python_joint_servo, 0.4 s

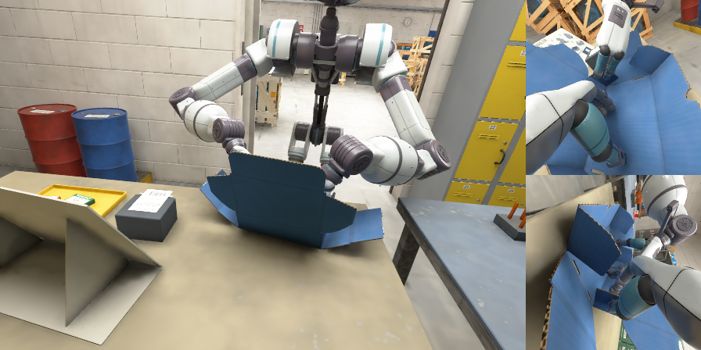R joints 64 50 -56 112 50 -34 -52, 741 -117 66, 76 1 -65, -1 100 1, 0, tips 21 48 153, 31 65 155, 6 64 153. L joints 64 30 -44 98 61 -70 -21, 714 30 22, 1 -1 -100, -43 90 -1, 88, tips 19 -1 152, 31 -109 154, 6 -110 154. Torso joints 459. Base. Camera 1394 99 498, -87 -23 -44, -28 96 6
right.servo_j([1.123, 0.878, -0.981, 1.955, 0.867, -0.601, -0.899])
right.gripper.move(0.000)
right.move_thumb(0.021, 0.048, 0.153)
right.move_index(0.031, 0.065, 0.155)
right.move_middle(0.006, 0.064, 0.153)
left.servo_j([1.116, 0.517, -0.772, 1.708, 1.061, -1.227, -0.365])
left.gripper.move(0.088)
left.move_thumb(0.019, -0.001, 0.152)
left.move_index(0.031, -0.109, 0.154)
left.move_middle(0.006, -0.110, 0.154)
torso.move(0.459)
base.move(0.000, 0.000, 0.000)

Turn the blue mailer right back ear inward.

right.servo_j([1.072, 0.881, -0.968, 1.973, 0.783, -0.560, -0.879])
right.move_thumb(0.026, 0.078, 0.140)
right.move_index(0.029, 0.043, 0.144)
right.move_middle(0.007, 0.056, 0.149)
left.servo_j([1.107, 0.515, -0.774, 1.695, 1.051, -1.213, -0.368])
left.gripper.move(0.084)
left.move_thumb(0.021, -0.006, 0.153)
left.move_index(0.030, -0.109, 0.155)
left.move_middle(0.005, -0.110, 0.154)
torso.move(0.458)
